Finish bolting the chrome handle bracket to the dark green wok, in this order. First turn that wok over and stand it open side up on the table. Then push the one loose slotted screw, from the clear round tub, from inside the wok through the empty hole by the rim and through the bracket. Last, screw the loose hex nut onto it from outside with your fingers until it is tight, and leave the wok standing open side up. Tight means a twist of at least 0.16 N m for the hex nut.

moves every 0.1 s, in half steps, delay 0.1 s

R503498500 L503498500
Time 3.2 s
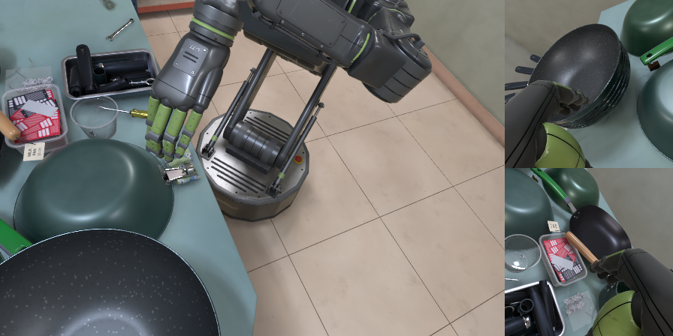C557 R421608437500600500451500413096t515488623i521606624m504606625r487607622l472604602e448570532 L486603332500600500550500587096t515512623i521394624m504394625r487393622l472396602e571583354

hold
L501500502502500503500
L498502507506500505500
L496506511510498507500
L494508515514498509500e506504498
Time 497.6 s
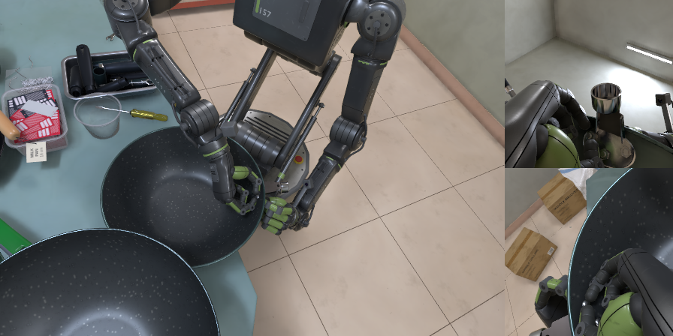C557 R530667335586550494471539412000t518535606i519556608m507544567r490541560l478540554e450621420 L529668334412453510472567568004t518467606i518439608m506456574r490460566l479461560e599680400

Lt500502500i501505500
Lt499504500i500505500
Lt500502499i500501499
Lt500498499i500502498m500500498r500500498l500500499
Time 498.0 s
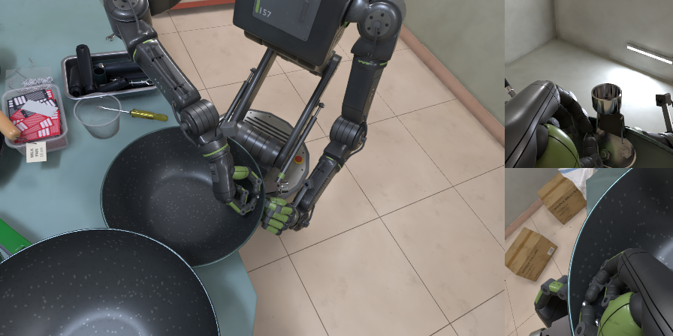C557 R530667335586550494471539412000t518535606i519556608m507544567r490541560l478540554e450621420 L529668334412453510471567568000t518466606i519444608m506457574r490460566l479461559e599680400

Lt501495498i501504497m500500497r500500497l501500497
Lm500500497r500500497
Lt500495498i501505497m500500497r500500497l501499497
Li501506497m500500497r500500497
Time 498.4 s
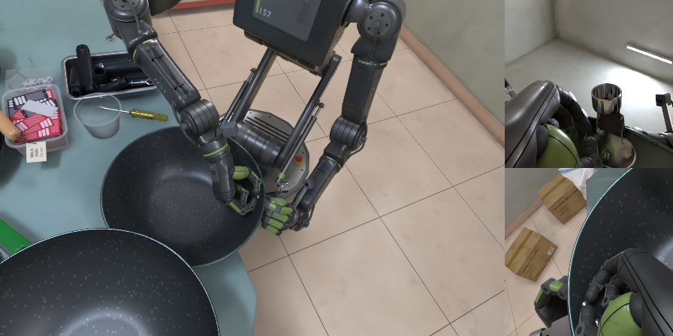C557 R530667335586550494471539412000t518535606i519556608m507544567r490541560l478540554e450621420 L529667334412453510472567568000t518465606i519444608m506457572r490460563l479461557e599680400

Lm500500497r500500497l500500498
Lm500500497r500500497l500500498
Lm500500497l500500498
Lm500500497r500499497l500499498
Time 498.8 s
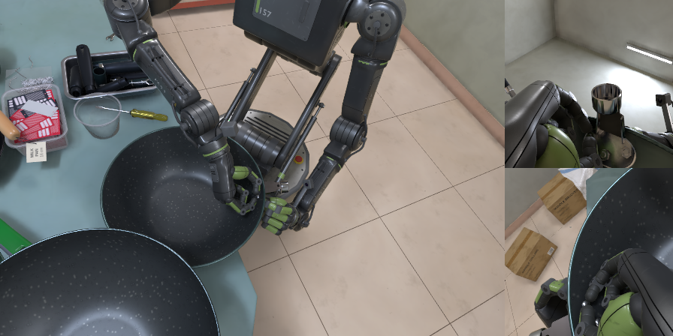C557 R530667335586550494471539412000t518535606i519556608m507544567r490541560l478540554e450621420 L529668334412453510472567568000t518464606i519443608m506456567r490460559l479460554e599680400

hold
Lm500499497l500499498
hold
Lr499499499l500499499
Rt500501500i500498499
Rt500501500i500501500
Rt500498500i500502500 Lr500498499
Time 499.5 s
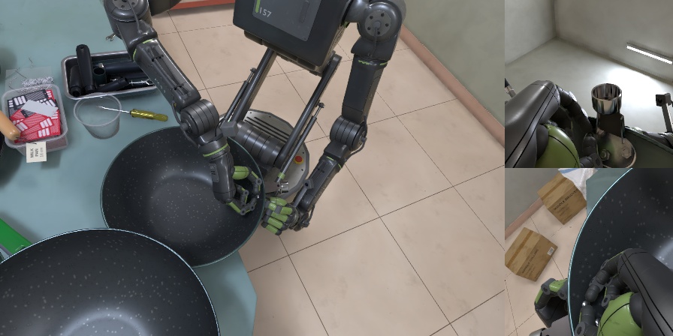C557 R530667335586550494471539412000t518535606i519556608m507544567r490541560l478540554e450621420 L529668334412453510472567568000t518464606i519443608m506455563r490459556l478458551e599680400

Rt500496500i500504500
Ri500503500
hold
hold
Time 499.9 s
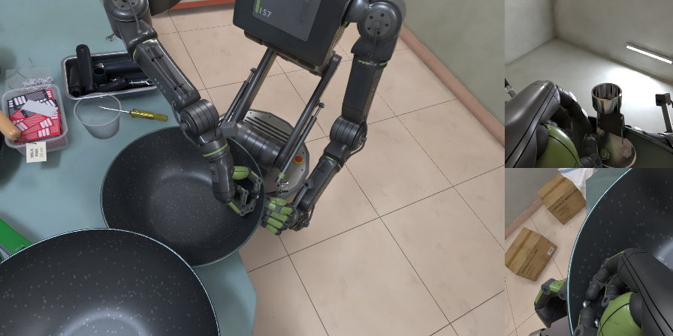C557 R530667335586550494471539412004t518532605i519559608m507544567r490541560l478540554e450621420 L529668334412453510472567568000t517464606i519444608m506455563r490457556l478458551e599680400

hold
hold
R500496503
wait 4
Rt500504501i499498500m499499507r500499506l501499505 Lt500498499i500503499
Lt500499500i500501500
